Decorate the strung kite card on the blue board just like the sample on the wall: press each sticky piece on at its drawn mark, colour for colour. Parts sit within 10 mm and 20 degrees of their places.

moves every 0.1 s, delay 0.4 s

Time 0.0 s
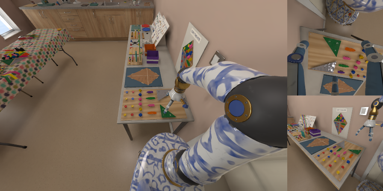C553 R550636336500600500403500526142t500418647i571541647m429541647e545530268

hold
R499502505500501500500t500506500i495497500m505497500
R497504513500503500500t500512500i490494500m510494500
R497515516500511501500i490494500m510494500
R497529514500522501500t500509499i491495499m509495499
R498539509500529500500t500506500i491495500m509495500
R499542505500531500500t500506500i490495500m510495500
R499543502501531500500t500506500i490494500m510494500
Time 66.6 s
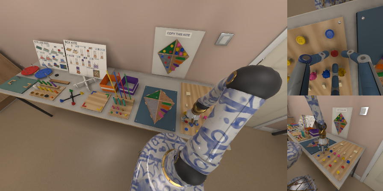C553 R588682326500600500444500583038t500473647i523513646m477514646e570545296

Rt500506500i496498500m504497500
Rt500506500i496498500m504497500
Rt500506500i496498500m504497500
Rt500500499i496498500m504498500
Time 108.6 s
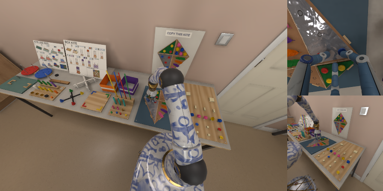C553 R519685380500600500444500583032t500476646i521512647m479512647e527566321

R504493498t500497500i502502501m497502500
R509484495i503503501
R520476489t500497500i502502500
R533474483
R545482477
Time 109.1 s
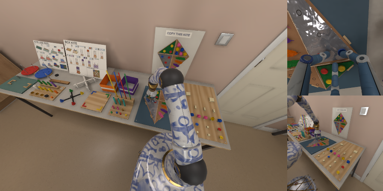C553 R519685380500600500444500583032t500476646i521512646m479512647e527567321

R552492473
R555497471
R556499470
R556500470
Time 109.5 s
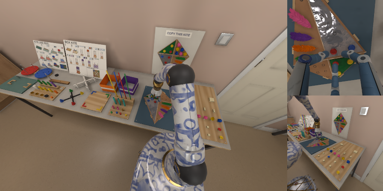C553 R530675374500600501444499583038t500473646i523514647m477514647e532558316

R555500471
R555500471
R556500470
R556500470e526496488
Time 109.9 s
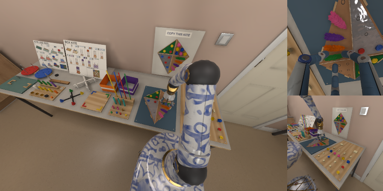C553 R554674361500600501444499583038t500473646i523514647m476514647e545550309

R556499471e525497488
R555499471
R556500470
R556500471
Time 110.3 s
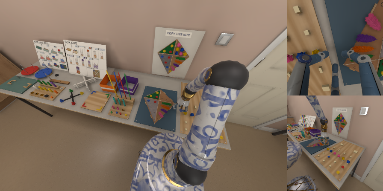C553 R578675348500600500444499583038t500473646i523514647m476514647e559547303

R556500471
R555500470
R555500471
R556500471
